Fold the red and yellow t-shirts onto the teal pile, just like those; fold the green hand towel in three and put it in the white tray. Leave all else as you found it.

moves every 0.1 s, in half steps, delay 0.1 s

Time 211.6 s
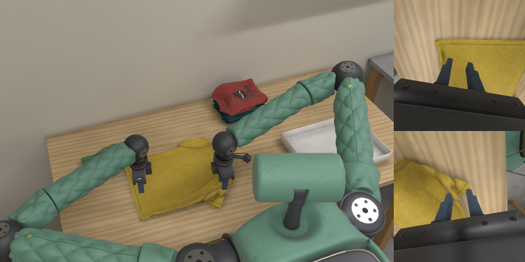C543 R523824515501600500527500404030e633733564 L448824510500600500485500599030e369761413

R486562481500490502500 L515560448500474500500
R486566485500490500500 L513564458500476500500
R492564492500492500500 L510564471500482500500
R495562495500494500500 L508560480500488500500
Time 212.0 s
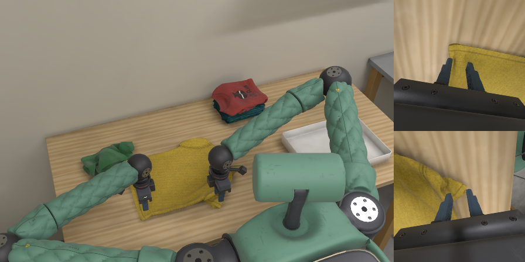C543 R520838511501600500533500406030e625742567 L450838501500600500468500595030e368767408

R497546497500496502500 L506544489500494500500
R500530498e491520504 L505528493500496500500
R502512498500498500500 L503514495
R502502498500498500497
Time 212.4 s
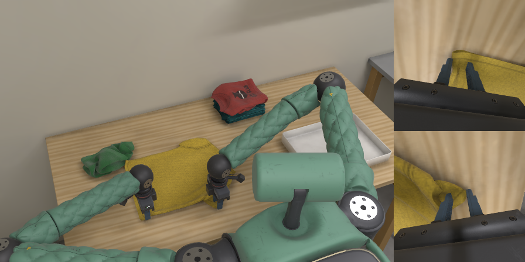C543 R519845511500600500536500407030e623746568 L451845499500600500465500594030e368770407

hold
L502496500500500500497
hold
L502496500
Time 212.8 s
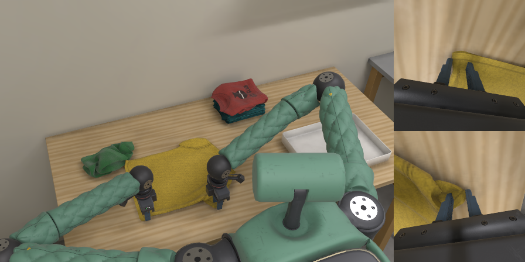C543 R519846511500600500536500407027e623746568 L451845499500600500465501594027e368770407

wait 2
L502498500
R502500500 L502500500
R502502500 L502502500
R504504499 L502502500
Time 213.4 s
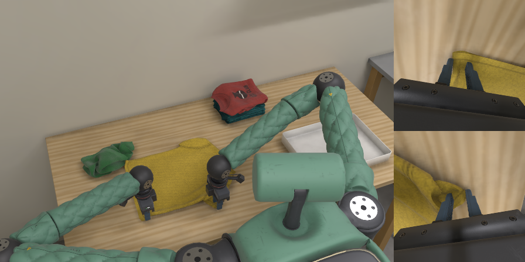C543 R519846511500600500536500407027e623747568 L451846499500600500465501594027e368770407

R503504497 L502502498
R502504498 L502502498
L502502500
L502502500
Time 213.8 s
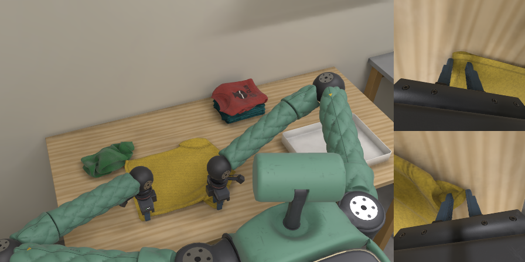C543 R519846511500600500536500407027e623747568 L451846499500600500465500594027e368770407

R502502500
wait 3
R504502499500500500490 L502502500498500500490
R503502497500500500490 L500502502498500500490
R502502498500500500490 L501502504500500500490
R502502498498500500491 L501502504500500500490
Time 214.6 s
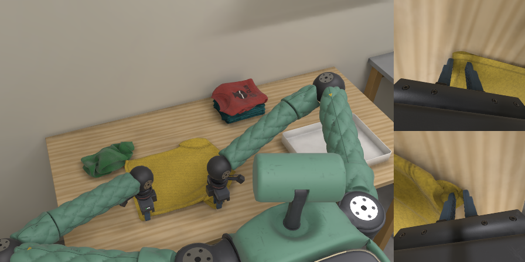C543 R519846511500600501536501407010e622747568 L451846500500600500465500594017e368770408

R503502497498500500495 L500502502500500500492
L500502502500500500495
L501502504
L501502504
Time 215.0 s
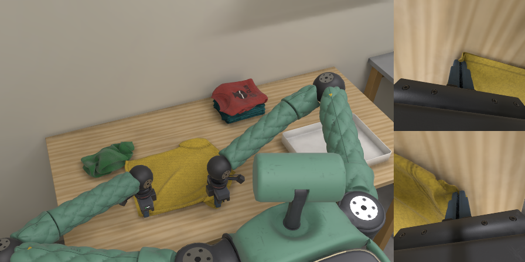C543 R519846511500600500536500407002e623747568 L450846501500600500465500594003e368770408

R502504500 L501502504
L499502504
hold
hold
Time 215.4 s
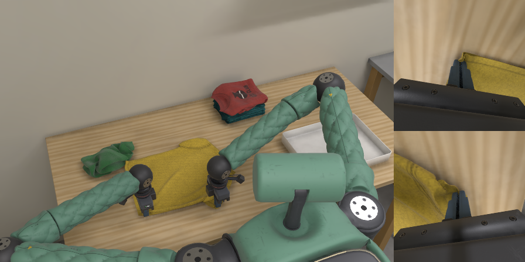C543 R519846511500600500536500407002e623747568 L450846502500600500465500594003e368771408

hold
R505498497
R507490494
R511482494500502500500
R514476491
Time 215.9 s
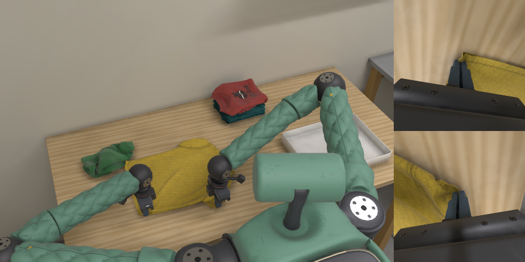C543 R521844510500600500535500406002e624746567 L450846502500600500465500594003e368771408

R519480486
R521488483
R523494483
R525496482
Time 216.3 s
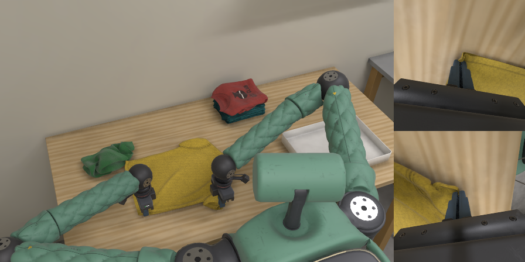C543 R524842507500600500535500406002e627745567 L450846502500600500465500594003e368771408

R523498483
R521498483
R516498488
R511498494
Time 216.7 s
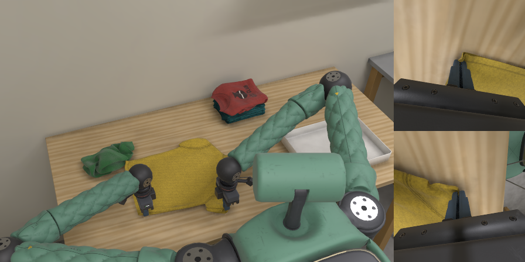C543 R528842504500600500535500406002e629745567 L450846502500600500465500594003e368770408

R507498494
hold
hold
R502498500
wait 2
R502488500498500498500 L502496500496500499500
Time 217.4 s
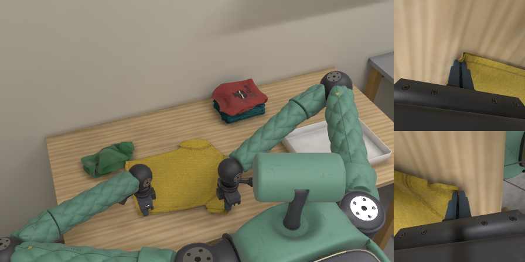C543 R529842504500600500535500406002e629745567 L450846502500600500465500594003e368770408

R500476502493500497500e508486498 L502488500493500497500
R500464508491500498500 L502484502493500497500
R497452513491500498500 L503480503493500497500
R494446520491500496500 L503480503491500498500
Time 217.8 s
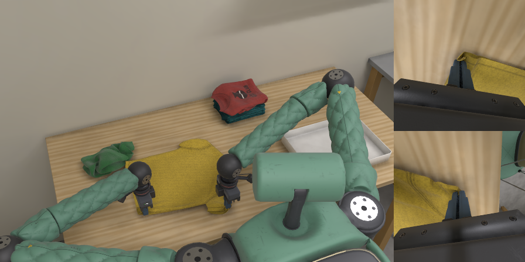C543 R528837505502600495535495407002e632741566 L450844502502600495465505593003e368770410

R491442526491500496500 L501480506489500496500
R487444536489500496500 L498482509489500496500
R483444545489500496500e513484495 L496482511489500496500
R481450551489500496500e505488497 L497482513489500496500
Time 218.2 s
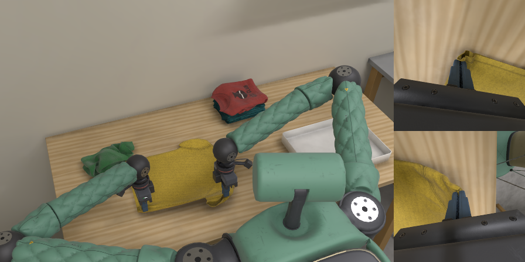C543 R526825512505599488535487407002e636736565 L449841504505599488465513593003e369769414

R476452560489500496500e500494498 L497482515489500496500
R476464567489500494500e497506503 L497486515489500496500
R473474572489500496500e489514505 L496490517489500496500
R471490574489500496500e479518507 L496494519487500497500
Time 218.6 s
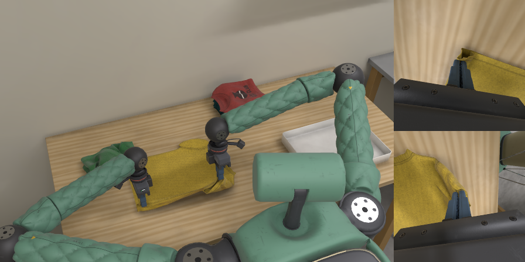C543 R520816526508598480534478409002e636736564 L448838507508598480465522591003e370768419

R472504576489500494500 L496500519487500495500
R473520572489500494500 L496504517489500494500
R474530567489500496500 L495506515489500496500
R478538558489500496500e463542510 L497508513489500496500
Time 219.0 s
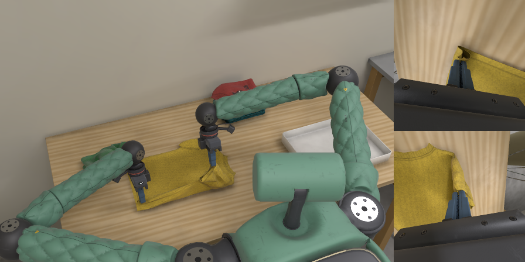C543 R514819541512595471533468411002e631742566 L447839511511595471466531589003e371769424

R481540553489500496500e461536509 L499508513489500496500
R484542547491500496500 L498508511489500496500
R485544542491500498500 L498508511489500496500
R486546538491500498500 L498508509489500496500
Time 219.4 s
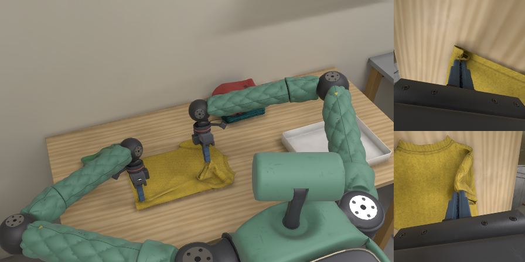C543 R509828553515592463532460414002e624749568 L446841514514592463467540586003e373771429

R489544535491502496500 L499508506491500498500
R490542529491500496500 L499506506491500498500
R491542523493500497500e462536502 L501504506491500498500
R494534518493500497500 L501502504493500497500e510506526
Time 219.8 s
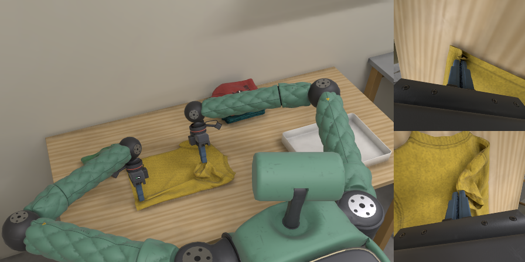C543 R506838560517588456531453417002e618757569 L445843516516588456468547582003e374772433

R497524513494500499500 L500500502495500497500e509502525
R499512506
R502504502500500500500 L502500500498500500500
hold
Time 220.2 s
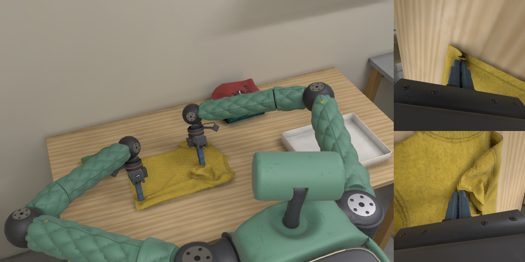C543 R505843563517586453531450419002e616759569 L445844517518587453469550581003e374772434

hold
hold
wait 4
R501496504 L500494500502500500500
R497496507 L499492504
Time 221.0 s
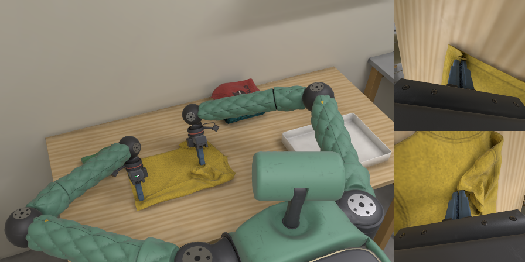C543 R505843563518587453530450419002e616759569 L445844517518586453469550581003e374772434

R496498509496500499500 L500494508498502498500
R498500509493500497500 L500498508493502497500
L499500506
hold
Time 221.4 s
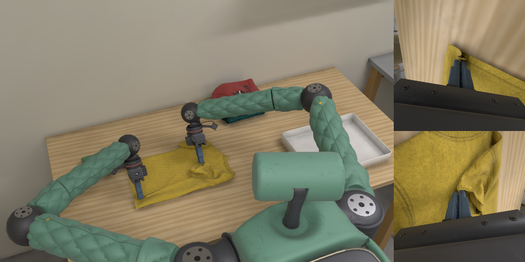C543 R504843565519585451530447421002e614761569 L444844519518585450471553580003e375772436

hold
hold
R502498500
R502498500498500500528 L502496500500500500524
